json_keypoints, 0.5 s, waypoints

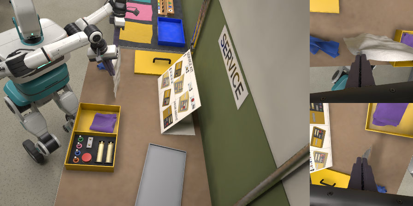R 417 190 258, 12 29 -95, -74 -61 -28, 2. L 289 333 284, 4 -17 -99, 79 -59 13, 2. Base. Camera 1078 -420 1131, -34 54 -77, 75 65 13
{"right": {"points": [402.6, 154.8, 372.2, 425.1, 196.4, 261.3, 408.9, 183.0, 255.2]}, "left": {"points": [284.8, 353.4, 402.6, 297.8, 326.8, 285.8, 280.3, 339.9, 282.9]}, "base": [0.0, 0.0, 0.000]}

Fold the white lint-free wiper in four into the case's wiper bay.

{"right": {"points": [402.7, 154.7, 372.3, 424.5, 195.8, 261.2, 409.7, 183.6, 255.6]}, "left": {"points": [284.7, 353.4, 402.6, 297.0, 327.4, 285.7, 281.1, 339.3, 283.1]}}
